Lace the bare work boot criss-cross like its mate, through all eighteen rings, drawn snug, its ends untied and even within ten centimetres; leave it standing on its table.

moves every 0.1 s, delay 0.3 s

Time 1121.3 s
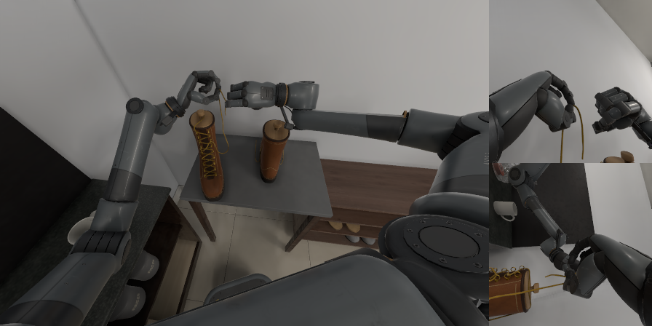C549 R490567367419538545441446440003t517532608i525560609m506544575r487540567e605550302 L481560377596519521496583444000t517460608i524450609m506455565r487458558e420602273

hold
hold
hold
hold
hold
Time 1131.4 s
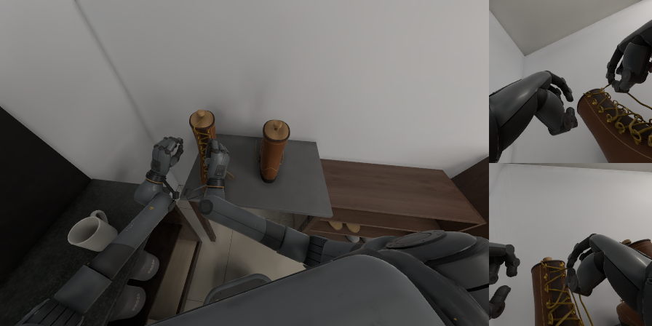C549 R469606363467497594556419518000t517538608i524551609m506545565r487542558e551623272 L442605365544499590491599505003t517468608i525440608m506456575r487460567e404612239

hold
hold
hold
hold
hold
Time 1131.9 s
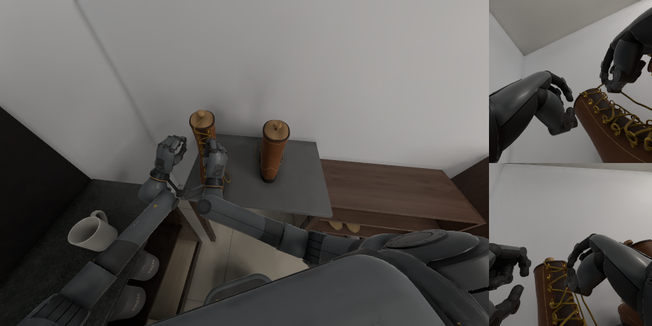C549 R468606363466498594556419518000t517538608i524551609m506545565r487542558e551622275 L444605366544499590491599505003t517468608i525440608m506456575r487460567e405612241

R501499501497502500500e499500501
R501499501495504499500e499500502
R502497500492507498500e498499503
R503497501488509498500e496498504
R503496501486510498500e494497509
R503496501485511498500e493495514
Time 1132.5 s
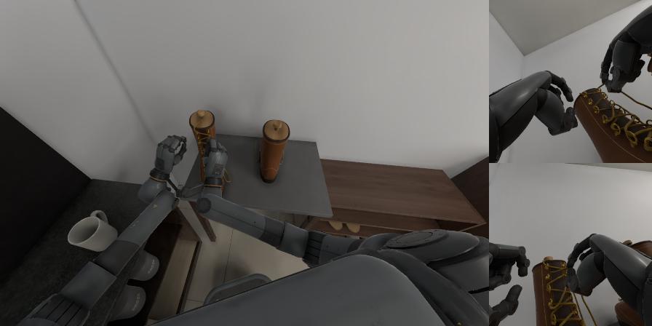C549 R468606363469501595556420520000t517538608i524551609m506545565r487542558e551622275 L444604366544499590491599505003t517468608i525440608m506456575r487460567e405612241

R502497502486510497500e491494515
R501497504488509498500e490493513
R500498506492506499500e490495509
R498499506496503499500
R498500506498502499500
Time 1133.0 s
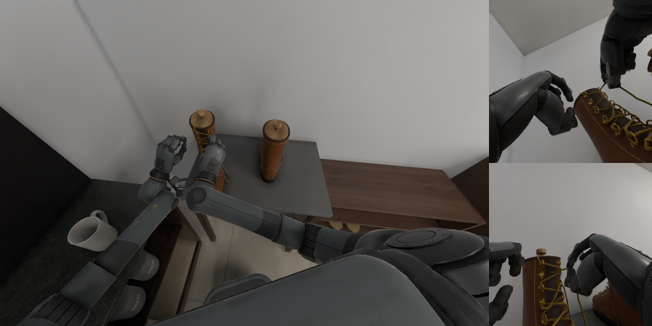C549 R470605364487526596557423529000t517538608i524551609m506545565r487542558e548620281 L444604366544499590491599505003t517468608i525440608m506456575r487460567e405612241

R499499505
R499500503
hold
hold
R500499500
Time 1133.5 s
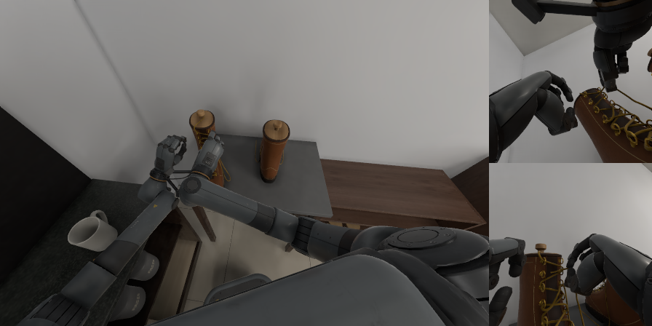C549 R470605367494534594558425531000t517538608i524551609m506545565r487542558e543618283 L444604366544499590491599505003t517468608i525440608m506456575r487460567e405612241

hold
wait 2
R501500500500497500500e508499504
R501501500500494500500e515498507
R501501501500490500500
R500500501500488500500
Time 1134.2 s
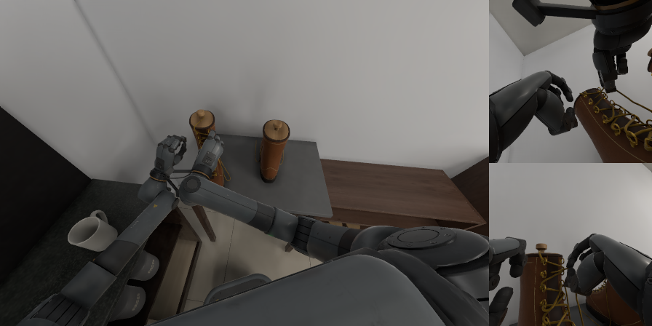C549 R470605367494534594558425531000t517538608i524551609m506545565r487542558e543618284 L444604366544499590491599505003t517468608i525440608m506456575r487460567e405612241

R500500501500490500500
R499500501500493500500
R499500501
hold
hold
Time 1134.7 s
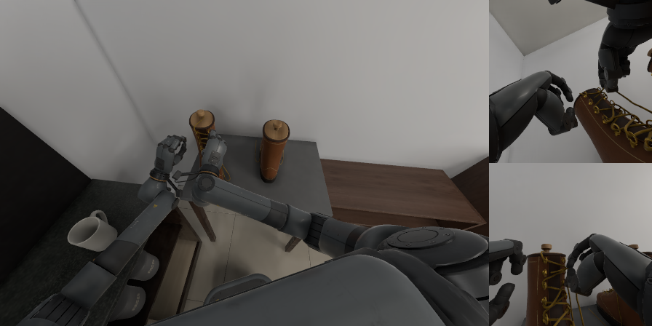C549 R469605368478534591552425541000t517538608i524551609m506545565r487542558e552617286 L444604366544499590491599505003t517468608i525440608m506456575r487460567e405612241

R499499500500501500500 L501500500500498497500
R498499500500503500500 L502501500500496495500
R497499500500504500500 L505501500500493492500
R496499500500504500500 L506501500500491488500
R496500500500504500500 L507501500500490487500
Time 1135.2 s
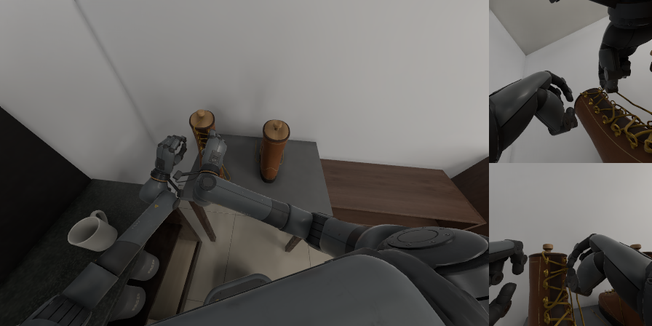C549 R469605368477535591552425541000t517538608i524551609m506545565r487542558e553617286 L444604366542498591494600505003t517468608i525440608m506456575r487460567e406613241

R496501500 L506501501500491489500
R496501501 L504501501500493492500
R496500501 L502501500500496496500
R495501501500499500500
R494501501500498500500
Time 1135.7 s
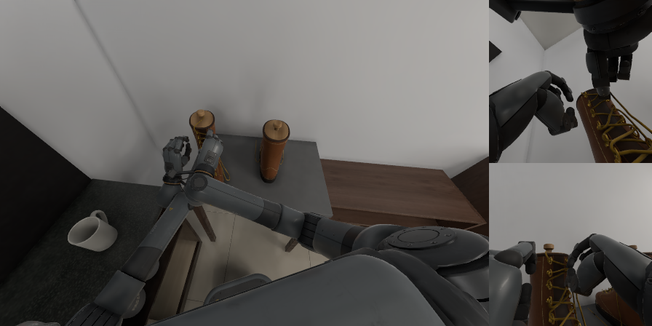C549 R467605368483535592554425538000t517538608i524551609m506545565r487542558e548617286 L446605367527491596513599506003t517468608i525440608m506456575r487460567e420620238

R493501501500497500500
R494501502500497500500
R494501502500497500500
R495501502500497500500 L500500500500500499500
R496501502
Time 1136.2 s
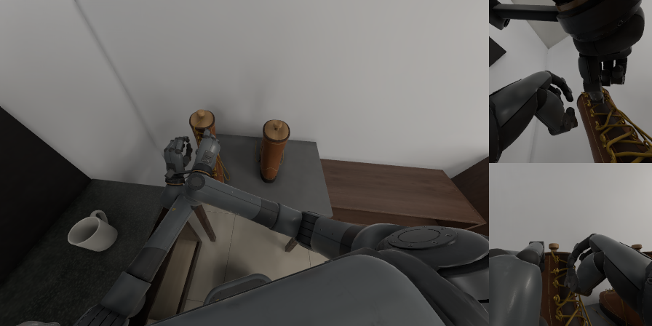C549 R464606369480535592553425540000t517538608i524551609m506545565r487542558e547617287 L446605367524491597515599506003t517468608i525440608m506456575r487460567e423621237

R498501501500499500500e501498504
R499500500
hold
hold
hold
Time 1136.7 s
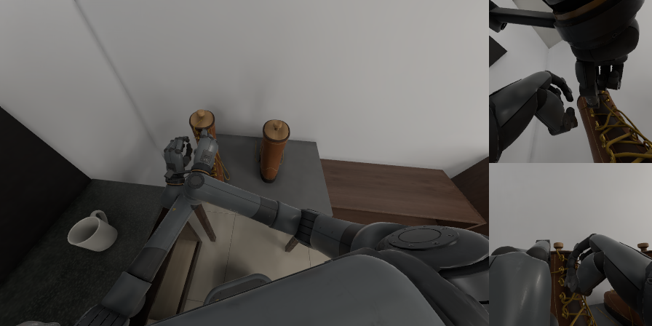C549 R462606370477534591551425542000t517538608i524551609m506545565r487542558e546616288 L446605367524490597516599506003t517468608i525440608m506456575r487460567e423622237

hold
R500500500
L501499501t500499499
L503499502499503500500t501497499i500502499m500500498r500500499
L506500504497506499500t500499500i500500501m500499500r500499500
L508501507495508498500t501498499i500502499m500500499r500500499
L509500509495509497500t500501501i500500501m500500501r500500501
L509500510496508498500
L507500510497505499500
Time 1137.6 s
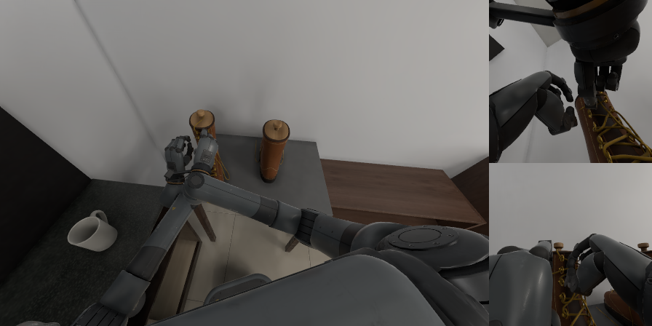C549 R462606370477535591551425542000t517538608i524551609m506545565r487542558e546616288 L448605368528492596516599503001t517466607i525441608m506456574r487460566e422621238

L505499509
L503500506
L502499503
hold
hold
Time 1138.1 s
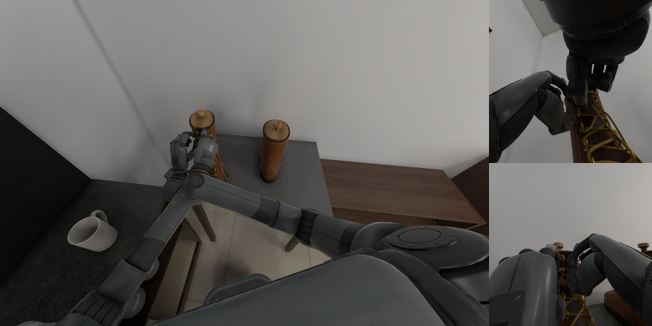C549 R462606370477535591551425542000t517538608i524551609m506545565r487542558e546616288 L452605373539497592519598495001t517466608i525441609m506456575r487460567e420619243

L500500500
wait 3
Lt500496500i500504500
Lt500495500i500505500
Lt500495500i500505500
Lt500496500i500505500
L500500500t500496499i500505499
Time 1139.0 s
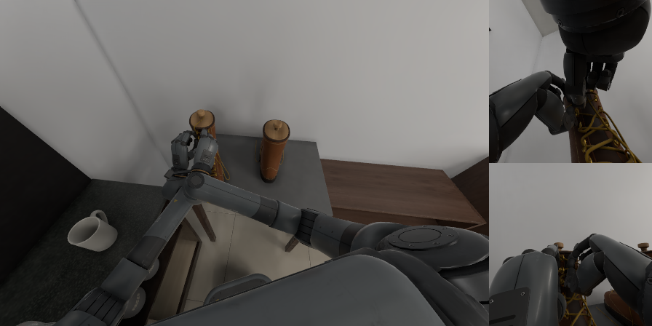C549 R462606370477535591551425542000t517538608i524551609m506545565r487542558e546616288 L453605373539497592519598495000t517465608i525443609m506456575r487460567e421619244

Li500506499
Lt500495499i500506498
Lt500499499i500502499
Lt500497498i500503498m500500498r500500498
Lm500500497r500500497
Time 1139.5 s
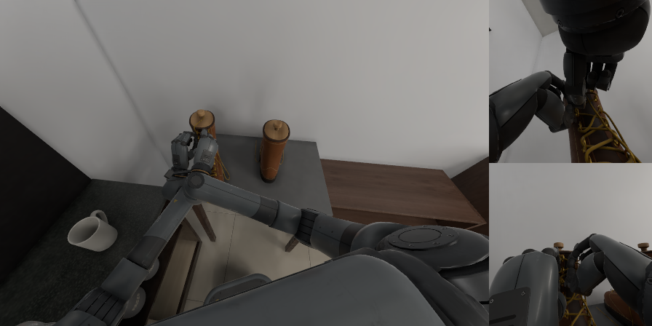C549 R462606370477535591551425542000t517538608i524551609m506545565r487542558e546616288 L453605373539497592519598495000t517461608i524448610m506456575r487460567e421619244

hold
Lm500500497r500500497
Lm500500497
Lr500499498
L499500500
L498500499r500499499
L497501499
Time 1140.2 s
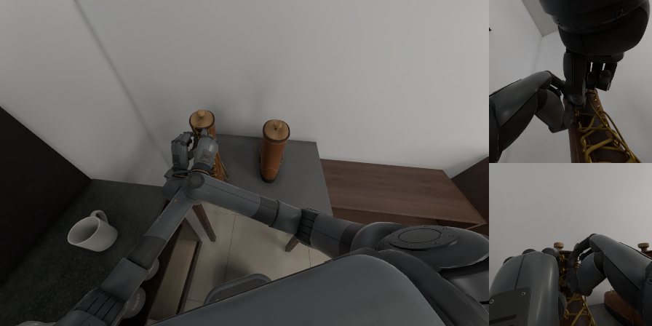C549 R462606370477535591551425542000t517538608i524551609m506545565r487542558e546616288 L453605374539497592519598495000t517461608i524449609m506456570r487460562e421619244

L496501500
Lt501497499
L497501501t501496499i500504498m500500499r500500499
Lt501496498
Lt500496498m500500498r500500498
Li500505497m500500498
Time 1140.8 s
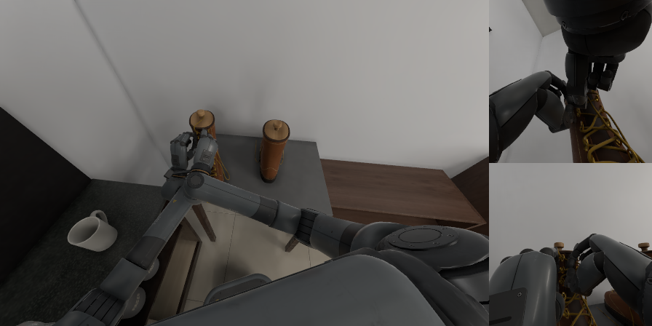C549 R461606370477535591551425542000t517537608i524551610m506545565r487542558e546616288 L452605373539497592519598495000t517461608i524449609m506456569r487459561e420619244

Lm500500498r500499498
Lm500499498
hold
R500500500 Lr500500499
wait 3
R500500500
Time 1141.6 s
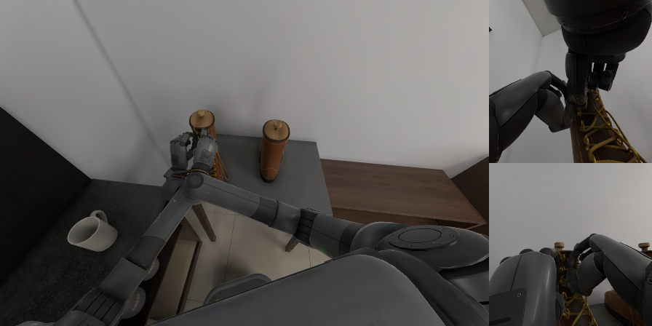C549 R461606370477535591551425542000t517537608i524551610m506545565r487542558e546616288 L452605373539497592519598495000t517460607i524450609m506455566r487458558e420619244

hold
hold
hold
R500500500
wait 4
Rt501505498i500496497m500500501r500500501
Rt500502499i500501499m500499504r500499504
Rt500498499i501506499m500500506r500498507
Rt500497499i501507499m500500506r500498507
Rt500497500i501507500m500500506r500499505
Rt500498500
R501499500i500504501
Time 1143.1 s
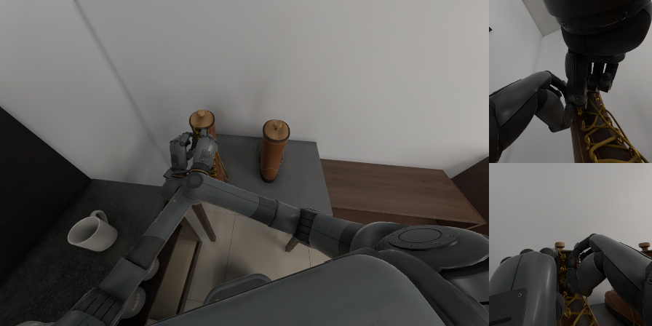C549 R461606370477534591551425542000t517537608i525554608m506544570r487540563e545616288 L451606374539497592519598495000t517460607i524450609m506455566r487458558e420619244

R503499499
R503499496 L500500500
R503499493t500499500i500503501 L499500499
R505499489t500498500i500501500 L497500498
R509500486 L495499496
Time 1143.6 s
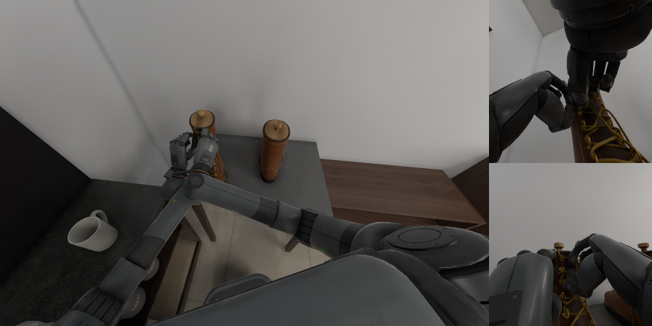C549 R462606369477534591551425542001t517534607i525560609m506544575r487540567e546616288 L451606374539497592519598495000t517460607i524450609m506455566r487458558e420619244

R516502486i500499500 L491498494
R523506488i500499500 L487497494
R525508491 L486497494
R523509494 L488498495
R516507497e517499497 L491498497
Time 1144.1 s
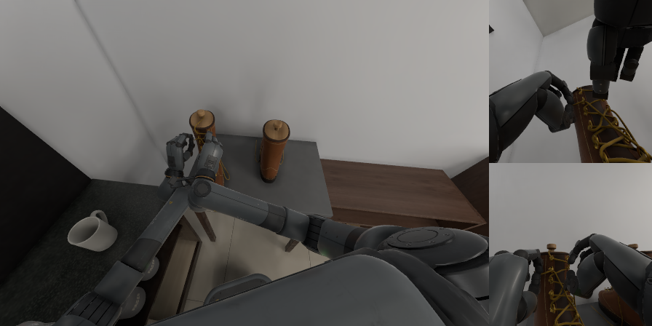C549 R467606363476535591551425542003t517533607i525561609m506544575r487540567e551618285 L448605372539497592519598495000t517460607i524450609m506455566r487458558e418619242

R509504498
L498500500
R501501500
hold
R500500500
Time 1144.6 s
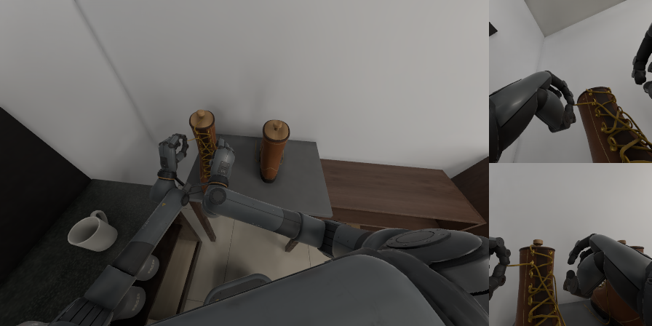C549 R476610360476535591551425542003t517532607i525560609m506544575r487540567e562619281 L443604370539497592519598495000t517460607i524450609m506455566r487458558e415618240

hold
R500500501500498501500t500501500i500498500
R500501502499496503500t501504499i500496499m500500497r500500498
R502503503497494506500t500501500i500499500m500499500r500501500
R503505505496490509500m500500501
R503506507496487510500r500500501
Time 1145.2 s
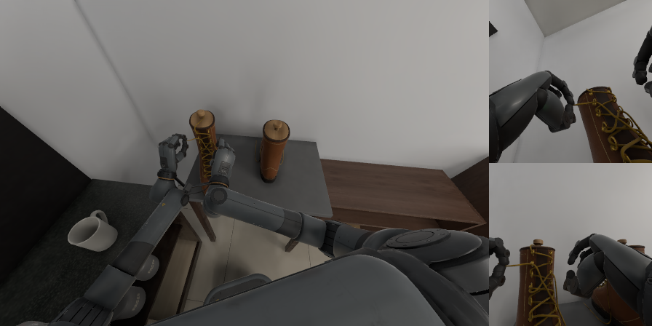C549 R476610361474534590551426543002t517533607i525560609m506544575r487540567e562618281 L443604370539497592519598495000t517460607i524450609m506455566r487458558e415618240

R503507507495486511500
R503507507495486512500
R502507507495486512500
R502508508494486511500
R503508508494486511500
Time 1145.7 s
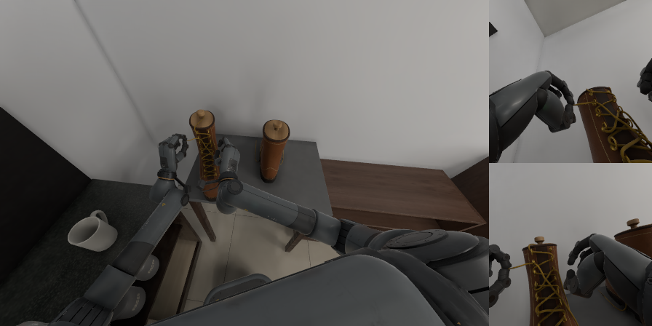C549 R476613363450534580553439559001t517534607i525559609m506544575r487540567e571617281 L443604370539497592519598495000t517460607i524450609m506455566r487458558e415618240

R503508507495486511500
R502508508495486512500
R502508508495486512500
R502508508495486511500
R502508507495486511500
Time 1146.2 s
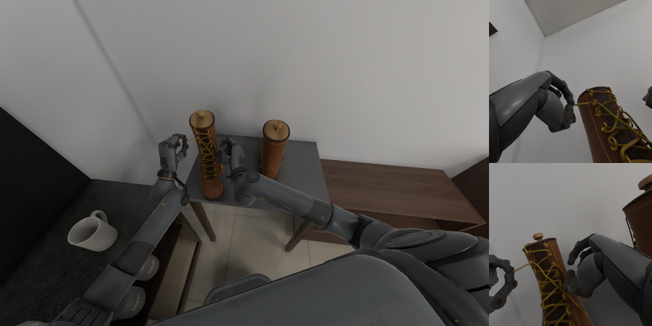C549 R477617367425527560547457577001t517534607i525559609m506544575r487540566e581612281 L443604370539497592519598495000t517460607i524450609m506455566r487458558e415618240

R502508508495486511500
R502508507495488509500
R501506505496491507500
R500504502497494504500
R500501501499498502500
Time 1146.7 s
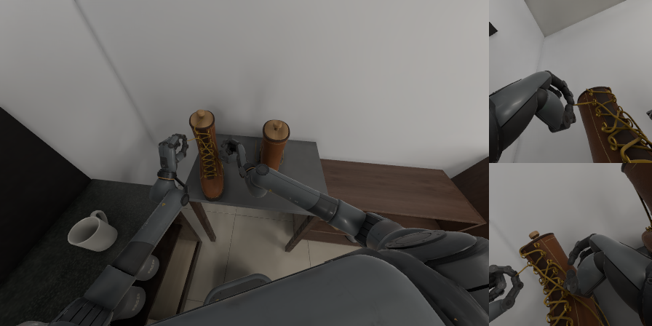C549 R477621371408512537533474591001t517534607i525559609m506544575r487540566e585610282 L443604370539497592519598495000t517460607i524450609m506455566r487458558e415618240

hold
R500500500
hold
hold
R497500501
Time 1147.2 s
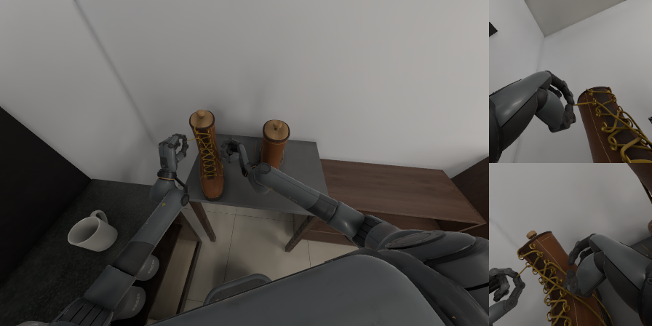C549 R477622372405508530528479594001t517534607i525559609m506544575r487540566e584611280 L443604370539497592519598495000t517460607i524450609m506455566r487458558e415618240

R494499502
R491499504
R489500504
R491500503
R495499502
hold
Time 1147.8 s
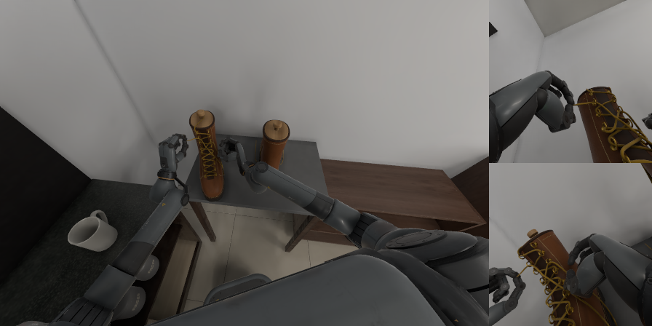C549 R474622373405508530528479594001t517534607i525559609m506544575r487540566e582611282 L443604370539497592519598495000t517460607i524450609m506455566r487458558e415618240

R500501500
hold
hold
hold
R499500500
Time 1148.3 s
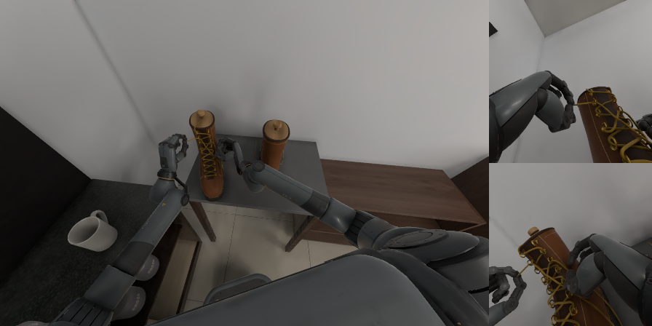C549 R472622374405508530528479594001t517534607i525559609m506544575r487540566e580611284 L443604370539497592519598495000t517460607i524450609m506455566r487458558e415618240

R498500500
R497500501
R497500501
R497500500
R497499500
R497499501
R498500501
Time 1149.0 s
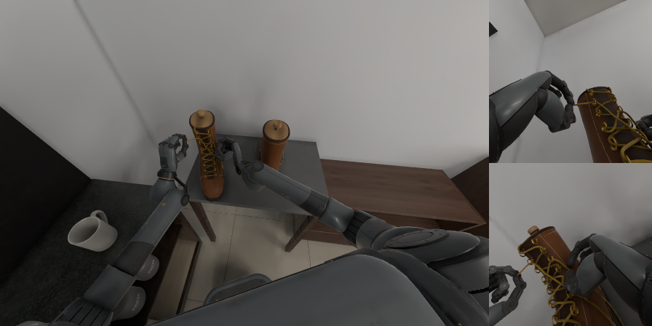C549 R471622374405508530528479594001t517534607i525559609m506544575r487540566e579612284 L443604370539497592519598495000t517460607i524450609m506455566r487458558e415618240

R498501500
R499500500
hold
hold
hold
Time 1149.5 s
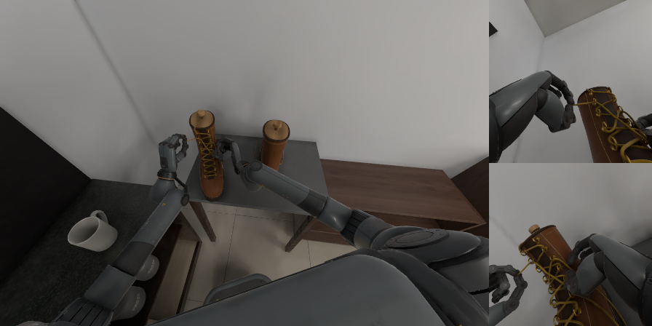C549 R470622374405508530528479594001t517534607i525559609m506544575r487540566e578612285 L443604370539497592519598495000t517460607i524450609m506455566r487458558e415618240

hold
Rt500499501
hold
Rt500503500i500497500
Rt500505500i499495500
R499500500
Rt500504500i499495500
Rt500503500i499495500
Rt500503500i499495499
Rt500504500i499495499
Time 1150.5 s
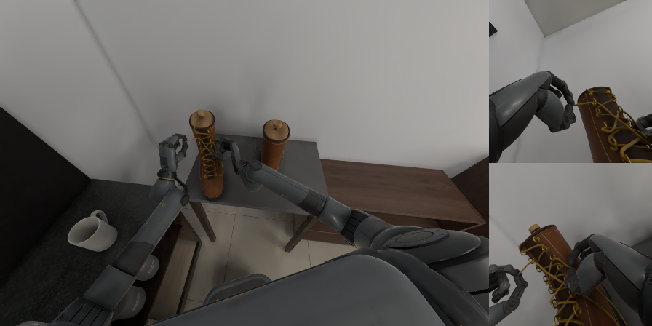C549 R470622374405508530528479594000t517538608i525555609m506544575r487540566e578612285 L443604370539497592519598495000t517460607i524450609m506455566r487458558e415618240

Rt500505499i499495498
Rt501502499i500497499m500500499 L500500500
Rt501504498i500495497m500500497r500500498
Rt501504497r500500497
Rm500500497
Rm500500497r500500497
Rm500500497r500500497
Rm500500497
Rm500500497r500500497
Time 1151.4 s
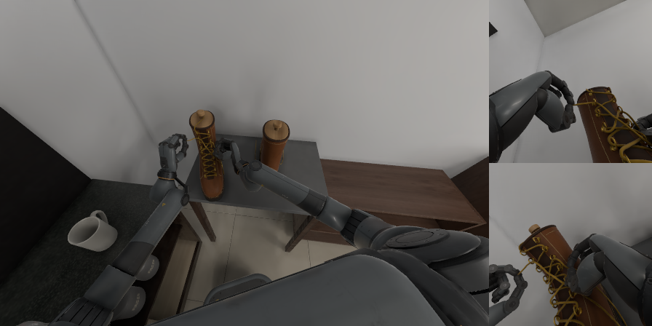C549 R470622374405508530528479594000t517539607i524550609m506544572r487540564e578612285 L443604370539497592519598495000t517460607i524450609m506455566r487458558e415618240

Rm500500497
R500500500m500500497r500501498
R501500500
R503500499r500501499
R505500498t501503499i500497498
R506499498m500500501r500500501
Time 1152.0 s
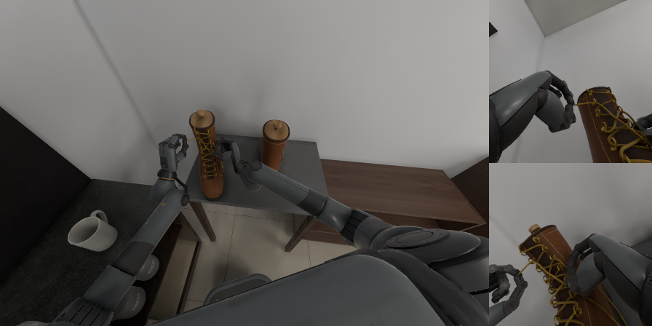C549 R470622374405508530528479594000t517539607i524550609m506544566r487541559e578612285 L443604370539497592519598495000t517460607i524450609m506455566r487458558e415618240

R505499498m500500502
R503500499r500500502
R502500500m500500502
hold
hold
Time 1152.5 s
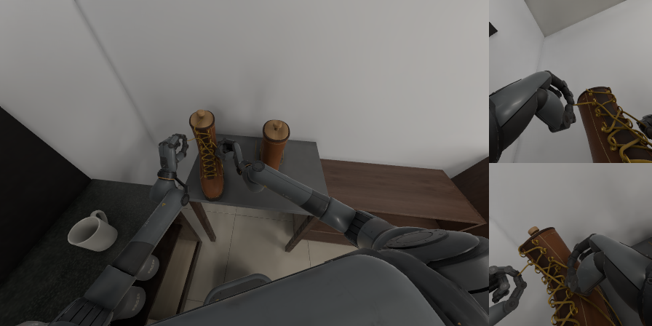C549 R472622373405508530528479594000t517539608i524550609m506544567r487541560e580611284 L443604370539497592519598495000t517460607i524450609m506455566r487458558e415618240

hold
R500499496
R499497492
R499495487 L500499499501500501500
R498494483 L500498499501500502500
R498494482 L499495500503500506500
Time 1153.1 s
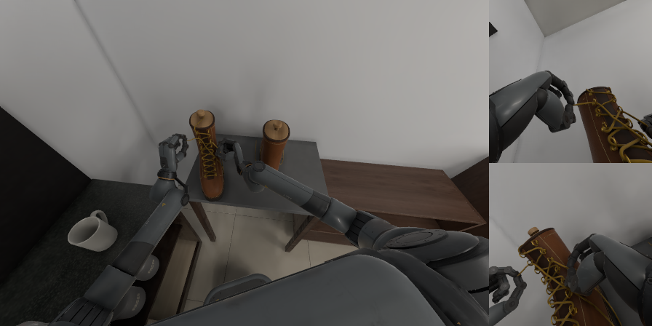C549 R472622373405508530528479594000t517539608i524550609m506544568r487541561e581611283 L443604370539497592519598495000t517460607i524450609m506455566r487458558e415618240

R498494483 L499492499505501510500
R499496488i500497498 L498488498506501513500
R499498492 L498482497507501515500
L498477497508501517500
L497474496508501518500
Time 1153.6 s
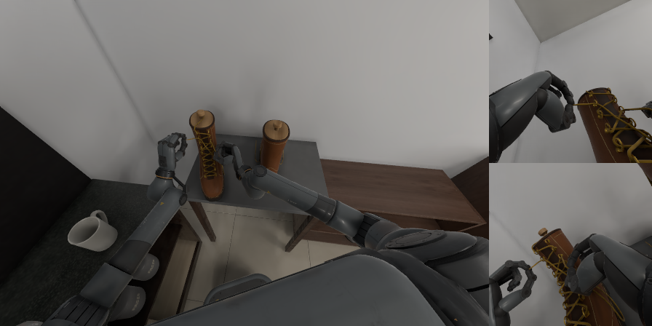C549 R471619365405508530528479594000t517539608i524551609m506544568r487541561e584610281 L443602370539497592510599499000t517460607i524450609m506455566r487458558e412616241

L497470494508502517500
Rt501503498i500495497m500500499 L497467493508502517500
Rt501504498r500500499 L496463494508501517500
Rm500500498r500501498 L496460493508501517500
Rm500500498 L497457492507501516500
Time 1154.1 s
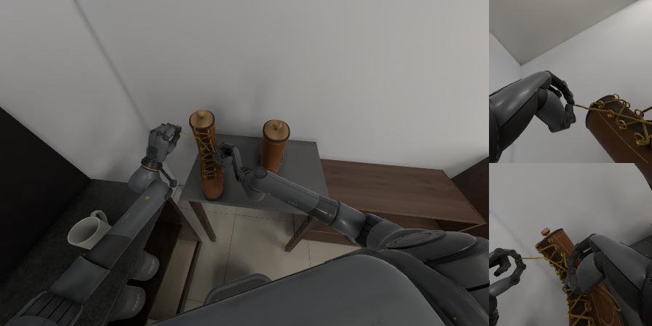C550 R471618363405508530528479594000t517539608i524551610m506544568r487541561e585610281 L442590368542496590480597514000t517460607i524450609m506455566r487458558e401609243

L497456492507501515500
Rr500500499 L497455493507502514500
L498455493506502514500
L498455493506501513500
L499454494506501511500
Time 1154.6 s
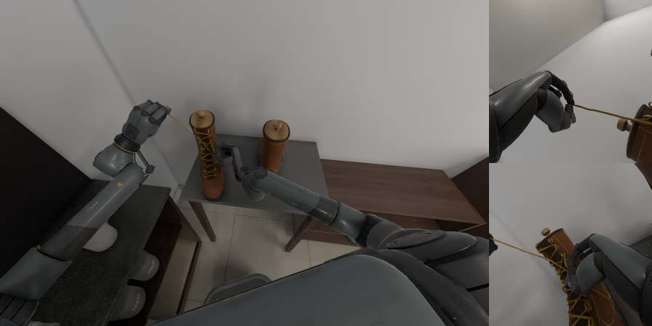C549 R471618363405508530528479594000t517540608i524551610m506544566r487542559e585610281 L440568364545497589451583527000t517460607i524450609m506455566r487458558e389596244

L500454495505501511500e485465505
L500453495505501510500e486462505
L500454495505501509500e490466505
L501455496504501509500
L501456497504500508500
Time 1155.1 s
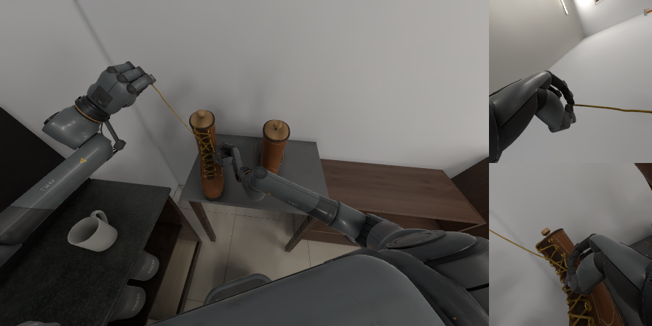C549 R471618363405508530528479594000t517540608i524551610m506544566r487542558e585610281 L439543361547498588434566537000t517460607i524450609m506455566r487458558e379579246

L502461498503500507500
L502471498502500505500
L502480499502500503500
L501490499
hold
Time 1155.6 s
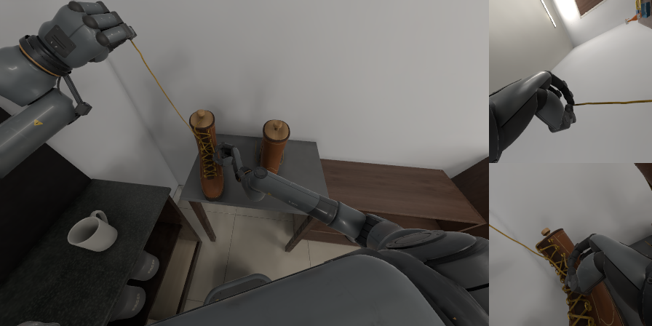C549 R471618363405508530528479594000t517540608i524551610m506544566r487542558e585610281 L440519359549499587425552542000t517460607i524450609m506455566r487458558e375561250

hold
hold
hold
L500498500
L500497500
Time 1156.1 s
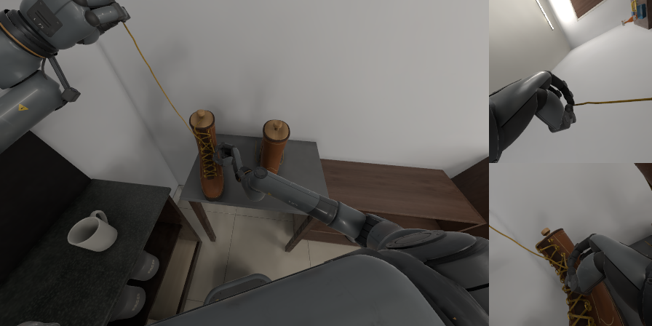C549 R471618363405508530528479594000t517540608i524551610m506544566r487542558e585610281 L440514359549499587424549543000t517460607i524450609m506455566r487458558e375558251

L500496499500500501500
L500496499
L500496499
L501496499
L501495499
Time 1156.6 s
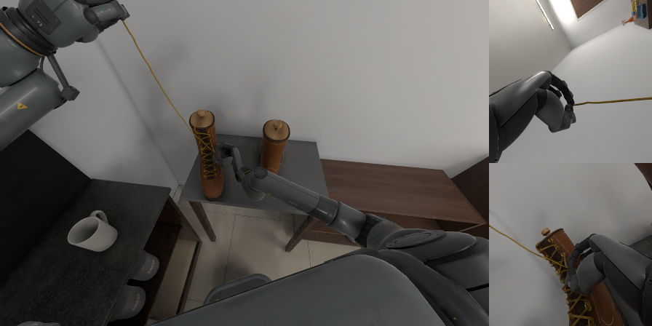C550 R471618363405508530528479594000t517540608i524551609m506544566r487542558e585610281 L440513359549499587424549543000t517460607i524450609m506455566r487458558e375557251

L501495500
L500496500
L500496499
L500496499
L500496499
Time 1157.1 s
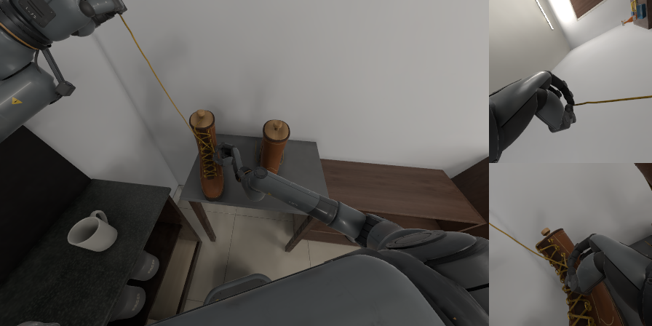C549 R471618363405508530528479594000t517540608i524551610m506544566r487542558e585610281 L440511359549499587424548543000t517460607i524450609m506455566r487458558e375555252

L500496499499500501500
L500496499
L500500499500500500500
L500501499
hold
